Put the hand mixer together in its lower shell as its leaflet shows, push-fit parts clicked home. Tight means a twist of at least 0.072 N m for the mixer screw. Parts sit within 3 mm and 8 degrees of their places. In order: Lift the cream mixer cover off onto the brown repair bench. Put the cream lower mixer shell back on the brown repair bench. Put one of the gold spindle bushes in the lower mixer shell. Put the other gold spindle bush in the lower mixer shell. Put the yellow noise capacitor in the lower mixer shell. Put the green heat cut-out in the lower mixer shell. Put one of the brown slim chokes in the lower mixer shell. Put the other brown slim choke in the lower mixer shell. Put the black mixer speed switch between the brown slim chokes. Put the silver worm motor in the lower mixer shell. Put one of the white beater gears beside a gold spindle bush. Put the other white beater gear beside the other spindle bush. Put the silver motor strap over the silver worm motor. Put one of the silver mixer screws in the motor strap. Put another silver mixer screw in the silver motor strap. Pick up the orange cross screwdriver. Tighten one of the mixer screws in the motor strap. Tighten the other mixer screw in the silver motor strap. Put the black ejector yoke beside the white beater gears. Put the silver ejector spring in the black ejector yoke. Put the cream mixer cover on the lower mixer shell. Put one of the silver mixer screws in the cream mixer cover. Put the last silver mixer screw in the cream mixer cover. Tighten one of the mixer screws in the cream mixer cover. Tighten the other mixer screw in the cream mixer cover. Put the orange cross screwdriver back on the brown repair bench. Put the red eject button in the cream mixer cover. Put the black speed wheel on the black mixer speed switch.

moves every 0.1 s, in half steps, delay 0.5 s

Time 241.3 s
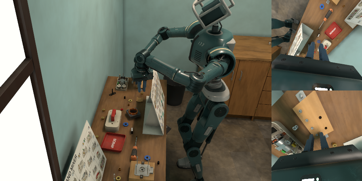C534 R512809721500600500591500459021e560721767 L514727578500600500404500473016e578688543

hold
R500502500
hold
hold
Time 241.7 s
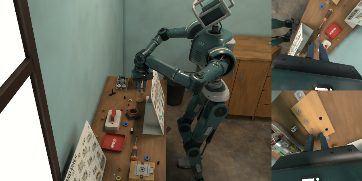C534 R511812721500600500591500459021e560722766 L514727578500600500404500473016e578688543

hold
R500488500
R500472500
R496452502500504500500
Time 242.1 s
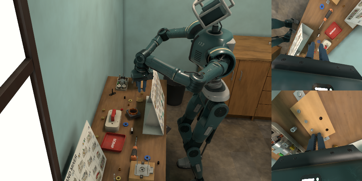C534 R511812721500600500591500459008e560723766 L514727578500600500404500473016e578688543

R491444504500510500500
R474462511500532500500
R460484518500554500500
R455496517500562500500
R459500516501564502500
